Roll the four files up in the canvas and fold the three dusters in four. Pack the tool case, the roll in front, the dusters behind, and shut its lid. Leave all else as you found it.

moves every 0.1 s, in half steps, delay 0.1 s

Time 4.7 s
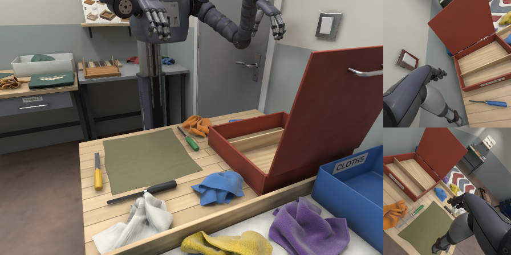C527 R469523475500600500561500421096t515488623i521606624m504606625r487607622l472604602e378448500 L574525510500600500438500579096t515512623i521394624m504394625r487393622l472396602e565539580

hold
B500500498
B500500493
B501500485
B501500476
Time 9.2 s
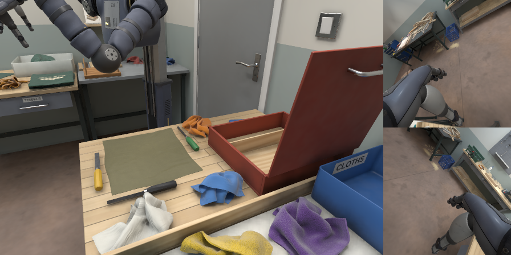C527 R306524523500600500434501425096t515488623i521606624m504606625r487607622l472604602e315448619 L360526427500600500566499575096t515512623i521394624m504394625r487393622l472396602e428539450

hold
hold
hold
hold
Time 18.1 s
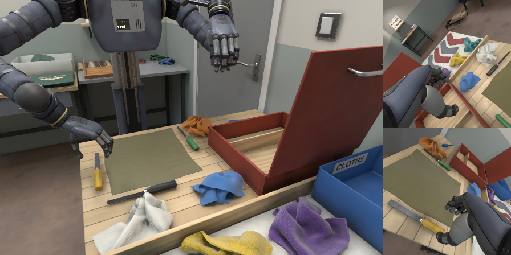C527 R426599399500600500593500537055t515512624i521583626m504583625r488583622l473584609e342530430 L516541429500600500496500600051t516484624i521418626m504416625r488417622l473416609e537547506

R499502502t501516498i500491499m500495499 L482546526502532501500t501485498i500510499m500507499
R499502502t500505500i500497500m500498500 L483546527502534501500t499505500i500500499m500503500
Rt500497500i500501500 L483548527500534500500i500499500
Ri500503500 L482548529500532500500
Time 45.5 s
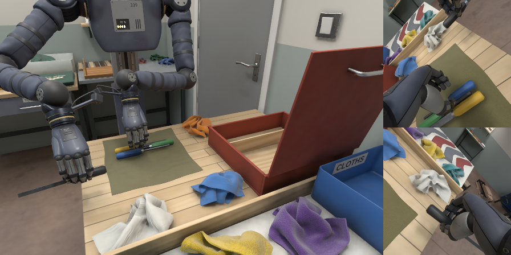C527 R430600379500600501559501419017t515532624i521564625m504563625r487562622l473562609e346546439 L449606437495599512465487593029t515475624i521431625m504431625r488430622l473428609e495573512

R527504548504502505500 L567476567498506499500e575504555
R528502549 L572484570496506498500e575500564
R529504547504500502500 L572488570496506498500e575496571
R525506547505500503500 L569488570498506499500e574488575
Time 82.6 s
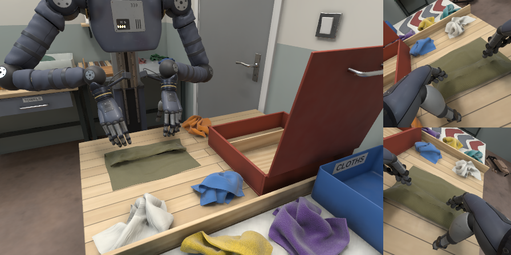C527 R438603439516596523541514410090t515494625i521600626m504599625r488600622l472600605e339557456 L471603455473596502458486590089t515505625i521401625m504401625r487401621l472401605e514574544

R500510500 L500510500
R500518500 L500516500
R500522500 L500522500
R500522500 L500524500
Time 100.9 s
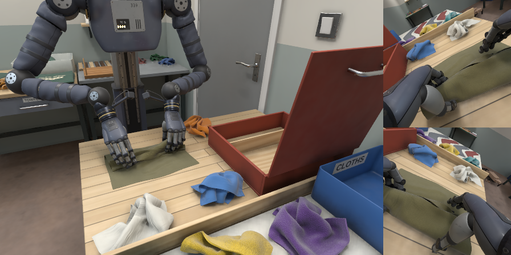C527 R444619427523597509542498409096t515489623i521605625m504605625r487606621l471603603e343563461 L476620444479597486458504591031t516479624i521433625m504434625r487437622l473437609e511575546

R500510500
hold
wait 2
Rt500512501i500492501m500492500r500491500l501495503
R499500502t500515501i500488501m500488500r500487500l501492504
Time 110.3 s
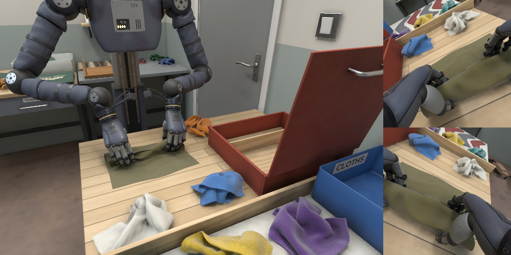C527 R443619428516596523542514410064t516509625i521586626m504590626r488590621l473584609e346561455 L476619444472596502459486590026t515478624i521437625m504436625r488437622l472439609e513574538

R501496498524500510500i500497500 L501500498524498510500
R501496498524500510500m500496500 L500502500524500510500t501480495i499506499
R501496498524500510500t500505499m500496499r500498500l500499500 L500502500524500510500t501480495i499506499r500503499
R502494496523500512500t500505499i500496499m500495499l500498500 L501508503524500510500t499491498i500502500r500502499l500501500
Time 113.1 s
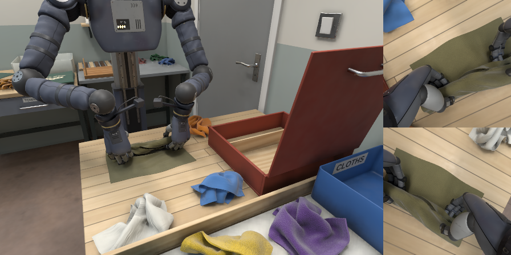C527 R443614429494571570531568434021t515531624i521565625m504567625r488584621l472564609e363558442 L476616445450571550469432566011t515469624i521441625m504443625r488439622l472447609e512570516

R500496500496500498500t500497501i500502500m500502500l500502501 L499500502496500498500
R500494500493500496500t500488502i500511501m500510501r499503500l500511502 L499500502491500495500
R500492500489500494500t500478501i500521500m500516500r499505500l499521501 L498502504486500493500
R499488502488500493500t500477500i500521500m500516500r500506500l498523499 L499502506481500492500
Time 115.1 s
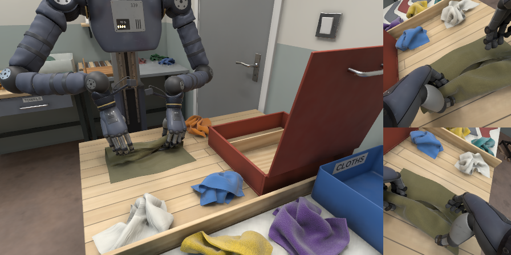C527 R443606429509592537541531414070t515504624i521589626m504589625r488590621l473592608e349558448 L475618447468594511459476588014t515472625i521441625m504443626r488439622l472447609e514574537

L501500498500500500500
hold
hold
hold
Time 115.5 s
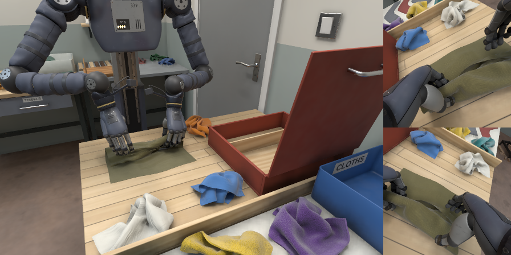C527 R443607429509592538541531414070t515504624i521589626m504589625r488590621l473592608e349558448 L475617446468594511459476588014t515471625i521441625m504443626r488439622l472447609e514574537

L499502502
L500500500
hold
hold
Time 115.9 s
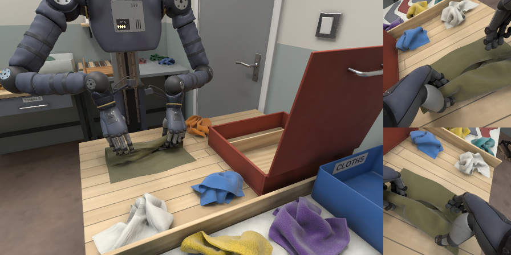C527 R443606429509592537541531414070t515504624i521589626m504589625r488590621l473592608e349558448 L475617447468594511459476588014t515471625i521441625m504443626r488439622l472447609e514574537

hold
Lr500499500l500499501
Lt500506501i501492502m500492502r499492501l499492502
Lt500520501i501477502m500475502r499480502l498473502
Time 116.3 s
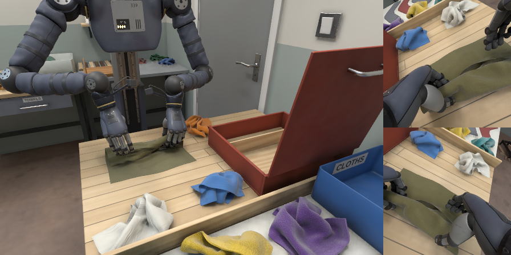C527 R443606429509592537541531414070t515504624i521589626m504589625r488590621l473592608e349558448 L475617447468594511459476588015t515471625i521440626m504442626r488437622l472445610e514574537

Lt500529500i500473501m500471501r500474501l501468500
Lt500524499i500472498m500471498r500474499l500470497
Ll502485497
Li500488498l501490496
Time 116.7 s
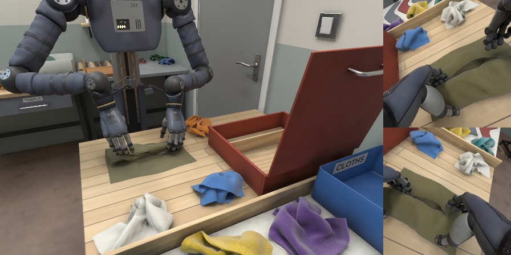C527 R443606429509592537541531414070t515504624i521589626m504589625r488590621l473592608e349558448 L475617447468594511459476588077t515499625i521408625m504407626r487407622l471409609e514574537

Li500492499l501495498
hold
hold
hold
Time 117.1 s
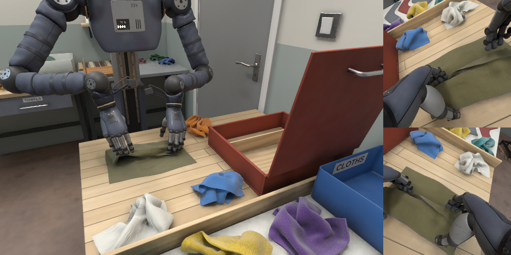C527 R443606429509592537541531414070t515504624i521589626m504589625r488590621l473592608e349558448 L475617446468594511459476588081t515500625i521402625m504406625r487405622l472404607e514574537

Li499499500
Li499501500
hold
Li499503500
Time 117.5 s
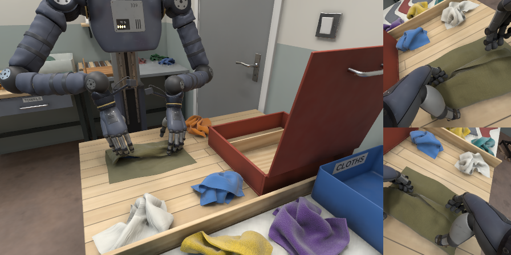C527 R443606429509592537541531414070t515504624i521589626m504589625r488590621l473592608e349558448 L475617446468594510459476588081t515500625i521402625m504406625r487405622l472404607e514574537

R499502502498500499500
R495510504494500499500 L500502504501500498500i499503500
R492516507489500499500 L501496507501500494500i500503500
R490516511485498499500 L502482510500500491500
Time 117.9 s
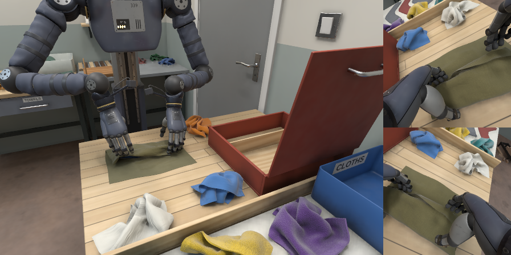C527 R442608430510594534541527413070t515504624i521589626m504589625r488590621l473592608e347558450 L475617447470595511459477588080t515500625i520405625m504406625r487405622l472404607e514574537

R487510511482498500500 L503468506497500489500
R488492505485498503500 L506460505497502489500i500500501
R489476499488498505500 L506460505499502488500
R491466495490498506500 L507460504499502488500
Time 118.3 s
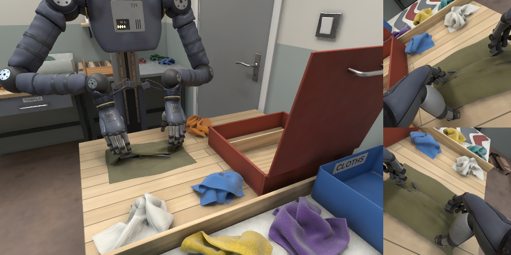C527 R439606430507597522542517411070t515504624i521589626m504589625r488590621l473592608e345558452 L477608449479597509458482589079t515500625i521406626m504406625r487405622l472404607e515574537

R490464497490498506500 L508464502497502489500
R492470498493500505500 L507470504498502490500
R494480499495500504500 L503480504
L502490501499500497500
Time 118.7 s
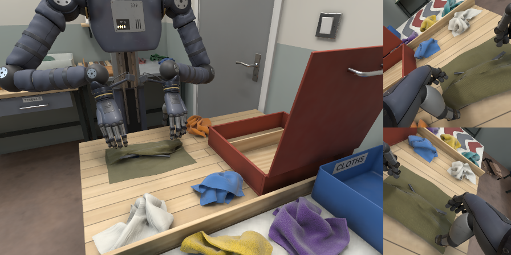C527 R438601430504598517542514410070t515504624i521589626m504589625r488590621l473592608e344557450 L478603449484598509458486589079t515500625i521406626m504406625r487405622l472404607e515573535

hold
R500500500 L500500500
hold
R500498500498498499500t500506500i500495500m500494500r500493500l500494501 L498500499500502500500t500495500i500504500m500506500r500506500l500505502
R500498500497494501500t500512500i500489500m500488500r500487500l500488501 L499498497501508498500t500489500i500510500m500512500r500512500l501511502
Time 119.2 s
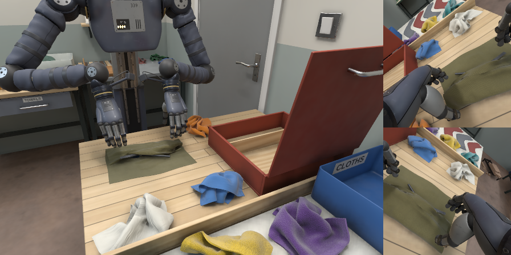C527 R438601430504598517542514410068t515505624i521588626m504588625r488589621l473590609e344556450 L478603449485599508458486590078t515500625i521407626m504407625r487406622l472405607e515573535

R500500500497488501500i500489500m500488500l500487500 L500498496499516497500t500489500i500510500m500512500r500512500l501511502
R500500500495480502500t500511500i500489500m500488500r500488500l499489500 L500496496497524496500t500490500i500510500m500512500r500512500l500512500
R500498500493476501500t500510500i500489500m500493500r500495500l499495500 L500494496496530495500t500490500i500510500m500512500r500512500l500512500
R500496500493474501500t500508500i500495500m500495500r500495500l500495500 L499494493496532495500t500490500i500511500m500512500r500512500l500511500
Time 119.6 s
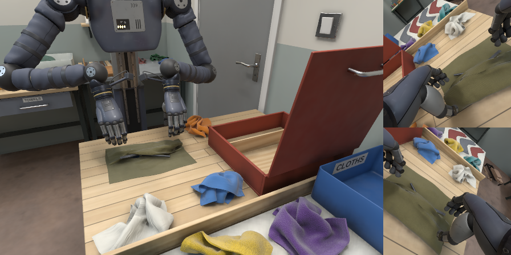C527 R438600429501599513554511416040t515519625i521574626m504573625r488574621l472576609e343555449 L478602448489599509473489596051t515487625i520420626m504423625r487422622l473421609e519571534

R500498500493474501500t500503500i500495500m500496500r500496500l500496500 L499494493497532494500t500491500i501511500m500505500r500505500l500505500
R500498500493474501500i500498500m500499500 L499496493497532494500t500496500i501506500m500504500r500504500l500503500
R500498500493476501500t501508498i500493499m500497499 L499494493496532495500t500496500i500504500e530480491
R500498500495476502500t500502500i500498500m500499500 L498496495496532495500t500499500i500502500m500501500
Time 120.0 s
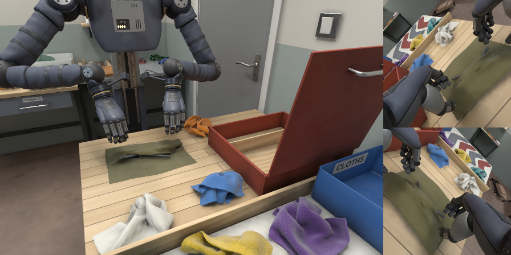C527 R437600429498600509567507426033t515522625i521570626m504570625r488570621l472572609e340551448 L478601447495600508493492599035t515479625i521429626m504429625r487429622l473427609e525567532

R500498500495474502500i500501500 L498496495496532495500t501491498i500506499m500503499
R500498500493474501500 L497498494496530495500t500498500i500501500m500501500
R502500501496476500500 L497498492497532496500t500499500i500499500
R502502501498476499500 L495500493498532499500m500499500
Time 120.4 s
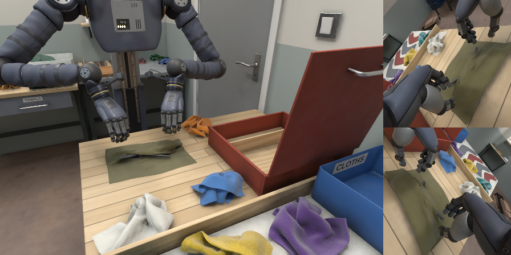C527 R438600429496600503581505441030t515525625i521569625m504569625r488570621l472572609e339548446 L478600445501600506520494598028t515475624i521432626m504431625r487430622l473428609e530564530

R504504502498476499500 L497500492497532501500
R505504503499476497500 L495502493497532501500
R505504503499476497500e496482486 L492504494499532502500
R504504500499476497500 L492504494499532502500
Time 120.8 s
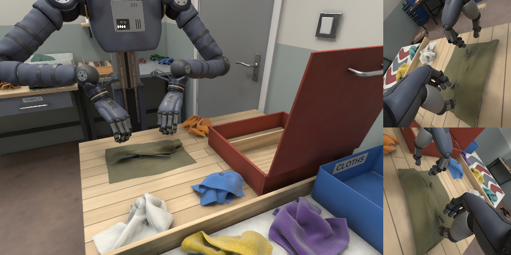C527 R438601429497600502589503455030t515525625i521570625m504569625r488570621l472572609e338545444 L477601444502600504540496592030t515476624i521431626m504431625r487430622l473428609e533560527

R506504501499476497500 L493504492499532502500
R505506503501476498500 L493506492498532504500
R505506503501476498500 L494506495496532503500
R505504503499476497500 L494506495497532501500
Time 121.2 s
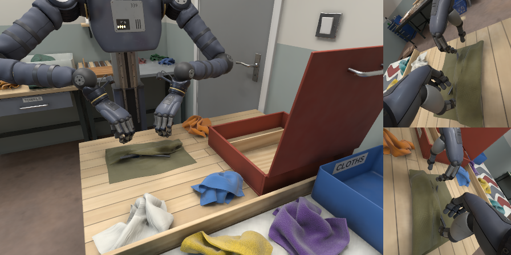C527 R440602430498600501596502472030t515525625i521570625m504569625r488570621l472572609e338543441 L475602442501600502561497579030t515476624i521431626m504431625r487430622l473428609e536557524

R504506502499476497500 L494506495499532502500
R504506502499476497500 L494506495499532502500
R504508502499476497500 L494508495497532501500
R504512500498480499500 L494514495497526501500
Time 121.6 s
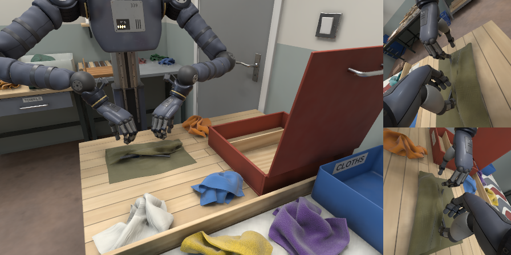C527 R441603430500600500599500490030t515525625i521570625m504569625r488570621l472572609e339540439 L474603441501600501578499562030t515476624i521431626m504431625r487430622l473428609e537555520

R506522501500486500500 L494520495499518502500
R504532502 L495530497500510500500
R501538503 L498536499
R499532502 L500532500
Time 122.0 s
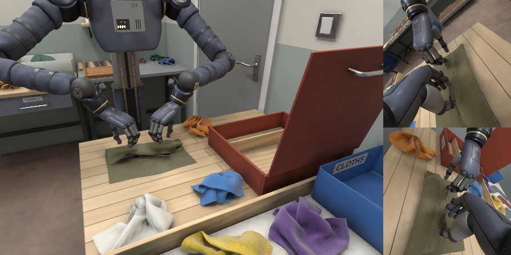C527 R441610430500600500600500498030t515525625i521570625m504569625r488570621l472572609e341542439 L473610439501600500585500553030t515476624i521431626m504431625r487430622l473428609e535556518

R499522502 L500522500
L500512500
hold
hold
